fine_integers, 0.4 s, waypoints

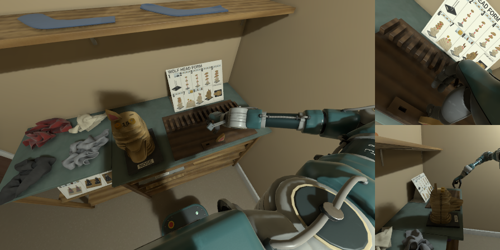R 439 -288 164, 0 1 -100, 100 3 0, 30, tips 15 24 124, 23 69 125, 6 69 125, -10 40 66, -21 39 59. Base. Head -20 53. Camera 121 -31 717, 56 -20 -80, -34 -94 0
43877,-28758,16403,-21857,-22457,-146,2974,1466,2427,12449,2331,6912,12524,617,6889,12533,-987,4021,6566,-2140,3935,5947,0,0,0,-3512,9303

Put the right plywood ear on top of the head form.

41707,-35647,13112,-22147,-22239,2,2994,1479,2409,12452,2333,6906,12526,620,6897,12532,-991,4036,6566,-2061,3943,5957,3,0,1,-3496,9289
